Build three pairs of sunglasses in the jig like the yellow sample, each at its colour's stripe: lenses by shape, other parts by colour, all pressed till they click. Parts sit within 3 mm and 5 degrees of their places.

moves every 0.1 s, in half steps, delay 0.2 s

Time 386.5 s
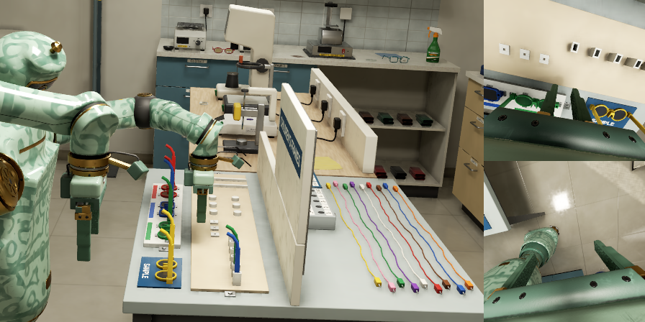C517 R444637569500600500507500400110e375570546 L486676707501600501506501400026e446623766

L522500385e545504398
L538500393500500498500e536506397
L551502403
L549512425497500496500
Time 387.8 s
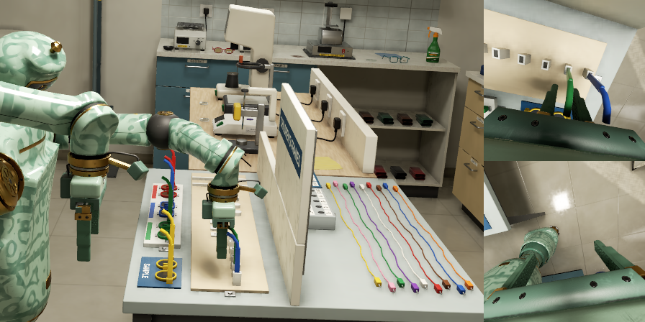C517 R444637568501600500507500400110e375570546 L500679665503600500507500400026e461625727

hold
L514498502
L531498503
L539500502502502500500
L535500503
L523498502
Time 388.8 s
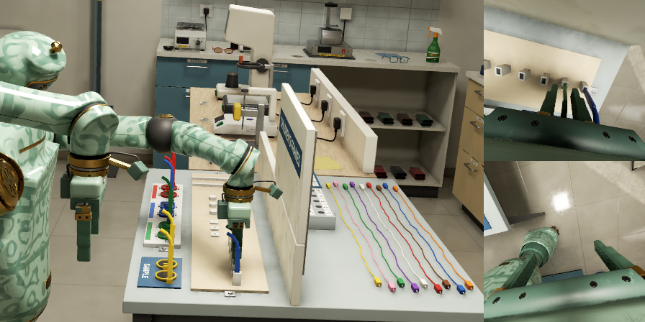C517 R444637568501600500507500400110e375570546 L508679666502600501506501400026e461626721

hold
hold
hold
hold
hold
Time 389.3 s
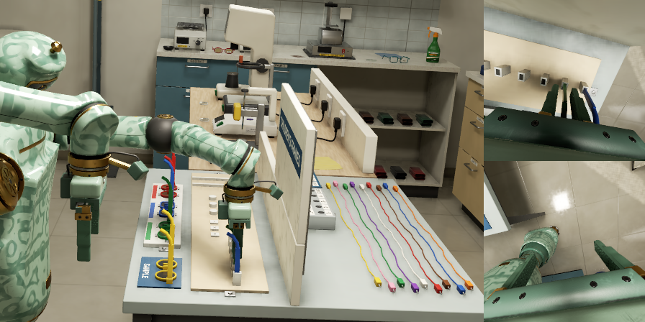C517 R444637568501600500507500400110e375570546 L509679666503600501506501400007e461626721

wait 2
L498482500
L498464500
L498450498
L492450503
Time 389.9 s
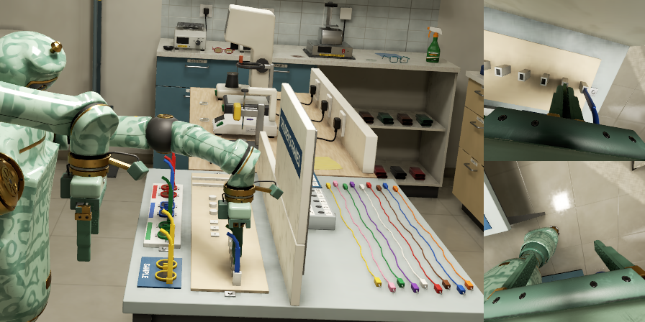C517 R444637568500600500507500400110e375570546 L509678666503600501506501400007e461625721

L472464529
L451482558
L436494579498500502500
L430498582
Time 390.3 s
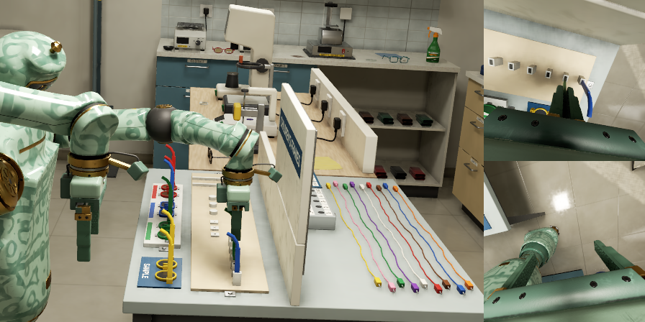C517 R444637568500600501507501400110e375570546 L506669667503600501506501400007e461619724

L430500582
L430500580501498506500
L428500582
L428500582e453504586
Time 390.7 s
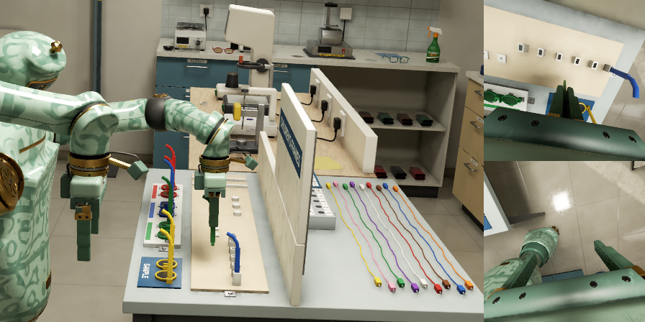C517 R444637568500600501507501400110e375570546 L491668686503600500506500400007e454617751

L430502580
L433506577
L447514561501500504500
L462520542
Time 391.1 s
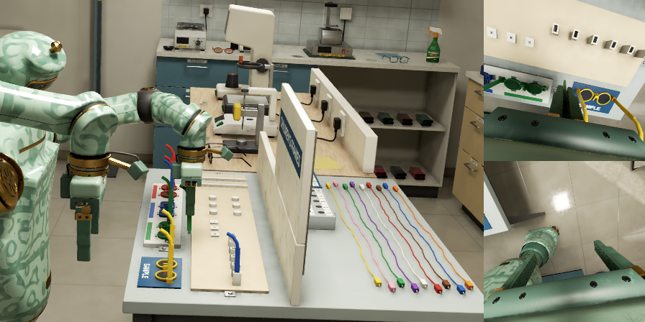C517 R444637569500600501507501400110e375570546 L478668700502600500506500400007e446618765

L479516524
hold
hold
hold
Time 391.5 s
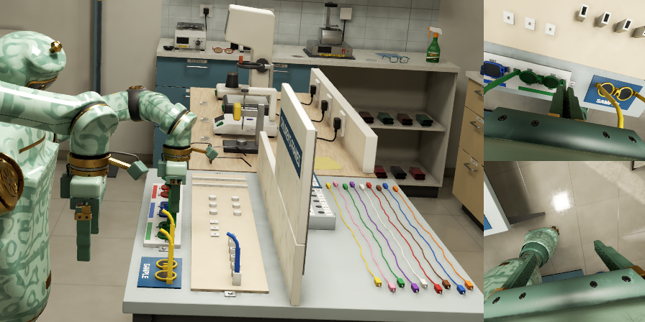C517 R444637569500600501507501400110e375570546 L470671710500600500506500400007e438620774

hold
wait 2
L488510498502502500500
L477518498
L482518499502502500500
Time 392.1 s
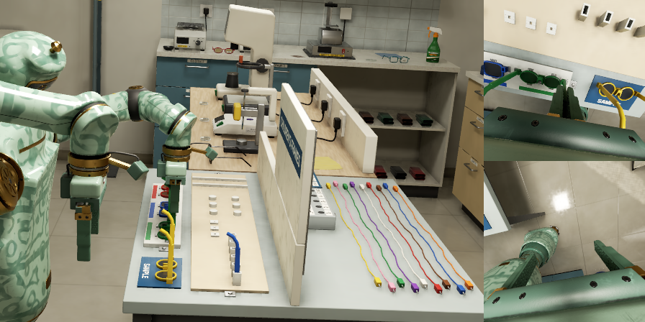C517 R444637569501600500507500400110e375570546 L470671710500600500506500400007e438620775

L494514501
L500512502
L500508502
L500504500
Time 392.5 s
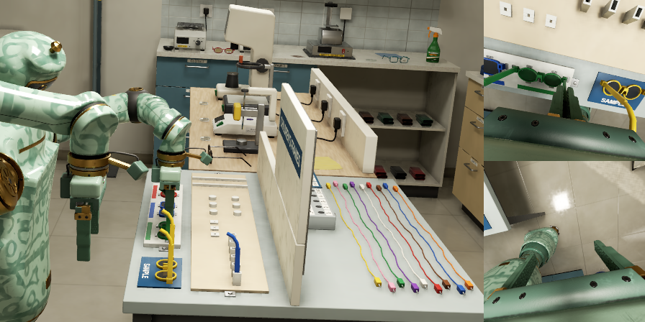C517 R444637569501600500507500400110e375570546 L467675709500600501505501400007e438621775

hold
hold
hold
L498508500
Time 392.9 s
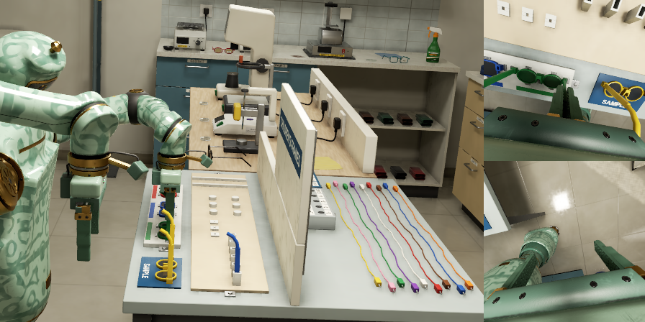C517 R444637568501600500507500400110e375570546 L467676709500600501505501400007e438622775

L498516500
L500520500
L500526500
L500526502
L500524502500500502500
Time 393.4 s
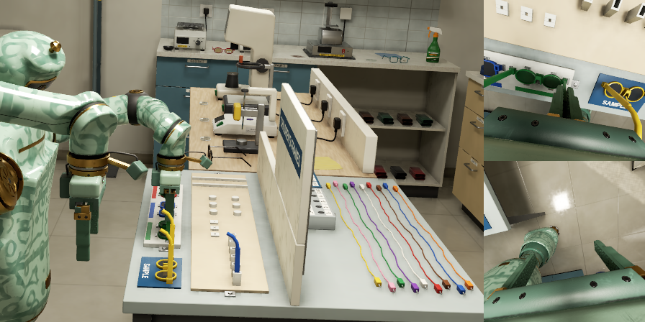C517 R444637568501600501507500400110e375570546 L467677709501600501505501400007e438623775

hold
hold
L499516504
L499510504
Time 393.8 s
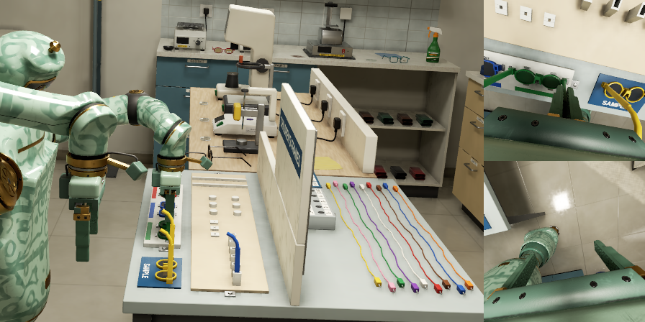C517 R444637568501600501507501400110e376570546 L467677709500600502505501400007e438623775

L500502502
L500496502
L498494502
L498494500
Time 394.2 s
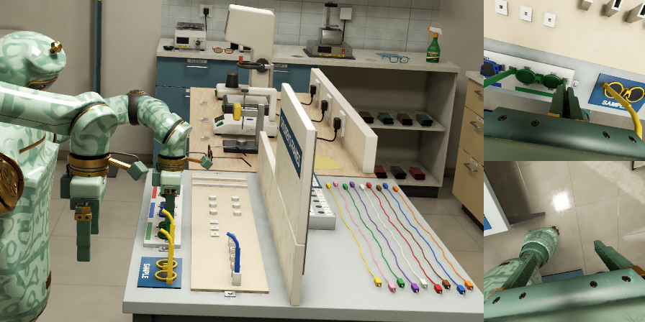C517 R444637569500600500507500400110e375570546 L467677709500600501505501400007e438623775

hold
hold
hold
hold
hold
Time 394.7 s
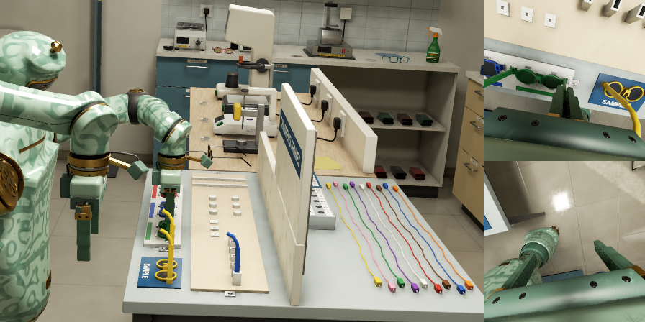C517 R444637568501600500507500400110e375570546 L467676709500600501505501400007e438622775

L500502500
L500504500500500500511
hold
hold
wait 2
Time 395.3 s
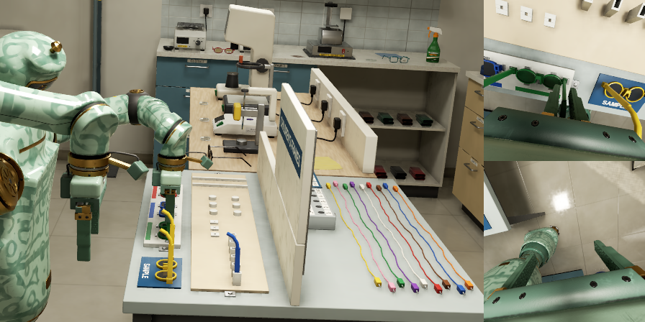C517 R444637568501600500507500400110e375570546 L467677709500600501505501400018e438622775

hold
L518498501
L539496504
L555496503
L560496497500500500508
L559496464e539506453
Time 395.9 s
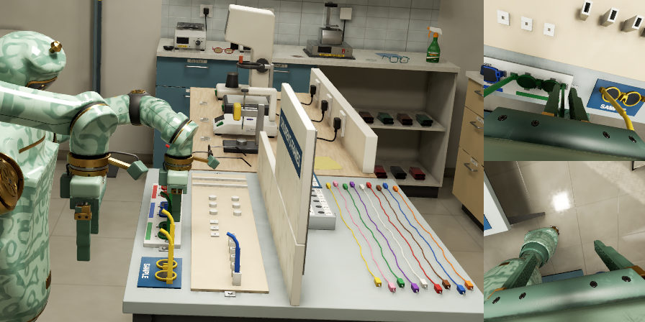C517 R444637568501600500507500400110e375570546 L472676710500600501505501400018e439623774

L554498429500500498500e554506431
L541498402499500496500e558502416
L529500392
L519498390
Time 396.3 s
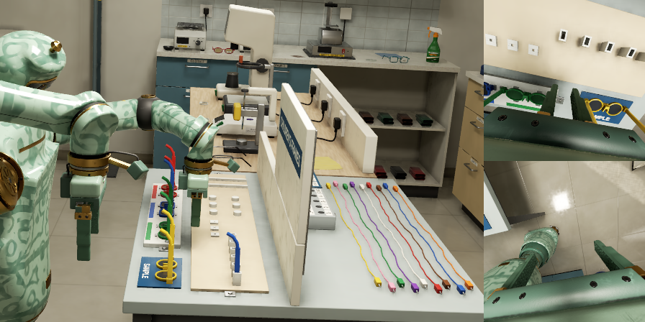C517 R444637568500600500507500400110e375570546 L485676698500600501505501400026e450623760

L513498389
L517498388499500496500
L523498391
L539500399497498496500
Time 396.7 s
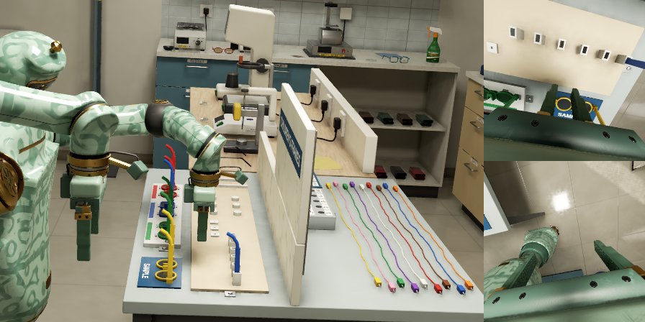C517 R444637569501600500507500400110e375570546 L489676675501600502505502400026e458622740

L550502407
L546512430497500496500
L535518452
L519514477
